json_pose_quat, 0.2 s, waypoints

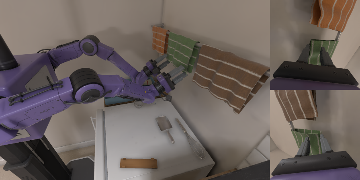R 774 -40 365, 85 1 53, 53 0 -85, 37. L 771 144 364, 85 0 53, -53 -1 85, 37. Base. Camera 430 -536 644, 16 81 -57, 98 -22 -2
{"right": {"position": [0.774, -0.040, 0.365], "rotation": [0.621, -0.344, 0.340, -0.617], "gripper": 0.037}, "left": {"position": [0.771, 0.144, 0.364], "rotation": [0.615, 0.342, 0.341, 0.623], "gripper": 0.037}, "base": [0.000, 0.000, 0.000]}

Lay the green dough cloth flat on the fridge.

{"right": {"position": [0.779, -0.040, 0.369]}, "left": {"position": [0.777, 0.144, 0.369]}}
